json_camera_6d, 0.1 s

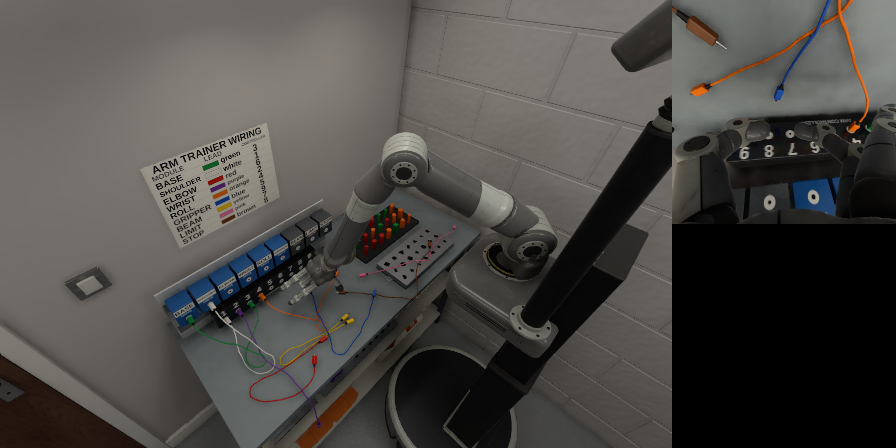R -93 220 1233, -38 47 79, -73 37 -57, 29, tips 0 -29 158, 30 122 160, 0 23 160, -30 124 157. Base. Camera 1084, -2 -74 -67
{"arm": {"position": [-0.093, 0.220, 1.233], "rotation": [0.569, 0.797, -0.202, -0.729, 0.375, -0.573], "gripper": 0.029, "thumb": [0.000, -0.029, 0.158], "index": [0.030, 0.122, 0.160], "middle": [0.000, 0.023, 0.160], "ring": [-0.030, 0.124, 0.157]}, "base": [0.000, 0.000, 0.000]}

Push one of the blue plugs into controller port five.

{"arm": {"position": [-0.094, 0.223, 1.235], "rotation": [0.547, 0.810, -0.213, -0.746, 0.355, -0.564], "gripper": 0.023, "thumb": [0.000, -0.025, 0.157], "index": [0.030, 0.124, 0.157], "middle": [0.000, 0.020, 0.159], "ring": [-0.030, 0.123, 0.159]}, "base": [0.000, 0.000, 0.000]}
